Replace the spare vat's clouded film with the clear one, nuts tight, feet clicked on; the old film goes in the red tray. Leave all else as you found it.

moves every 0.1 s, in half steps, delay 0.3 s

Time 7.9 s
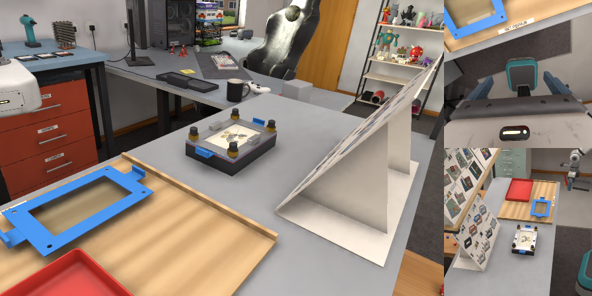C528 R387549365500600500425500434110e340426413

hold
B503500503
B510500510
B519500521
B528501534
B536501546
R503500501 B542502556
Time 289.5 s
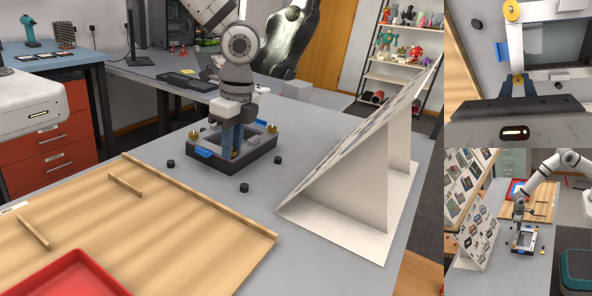C528 R508580392500600500563500578022e436464399

R500500500500614500500
R499500498500616500500
R499500498500616500500
R499500498500616500500
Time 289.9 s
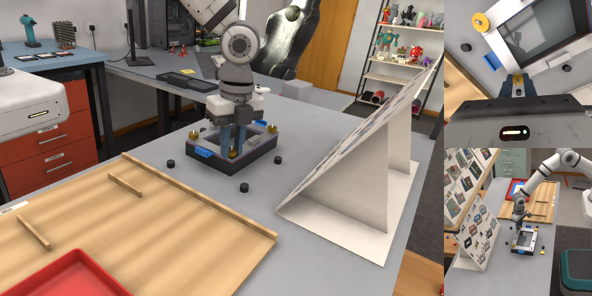C528 R508580392500600500597500524022e436464399

R499500498500614500500
R497500499500614500500
R497500499500616500500
R497500499500616500500
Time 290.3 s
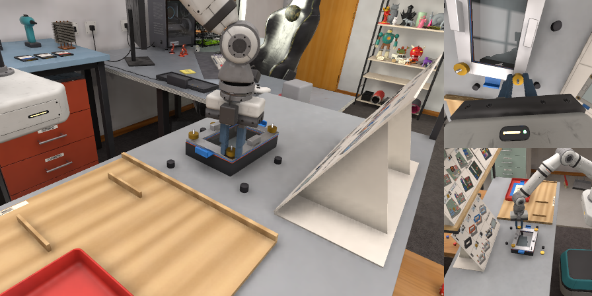C528 R508580392500600500576500435022e436464399

R497500499500616500500
R498500501501616502500
R498500501501616502500
R498500501500614500500
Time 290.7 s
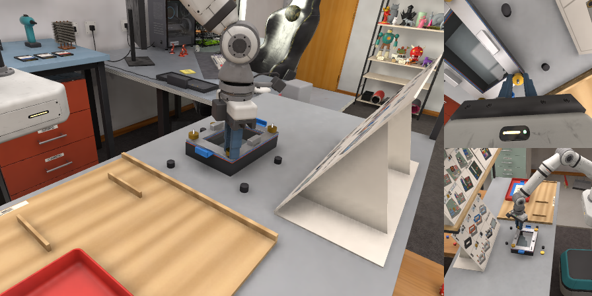C528 R508580392500600500513500401022e436464399

R498500501500614500500
R498500501500616500500
R498500501500616500500
R498500501500616500500
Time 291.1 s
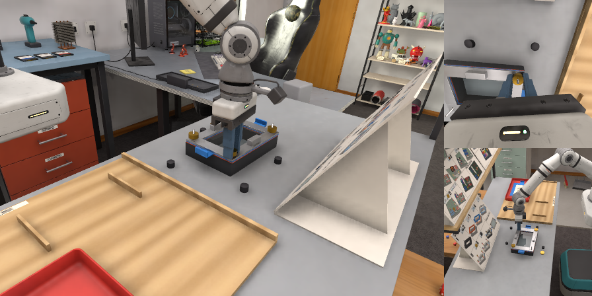C528 R508580392500600500434500425022e436464399

R498500501500612500500
R498500501500592500500
R498500501500570500500
R500500500500550500500
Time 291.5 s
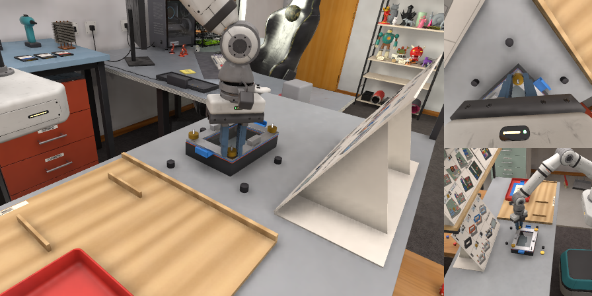C528 R508581392500600500400500499022e436464399

R500500500500536500500
R500500500500522500500
hold
hold
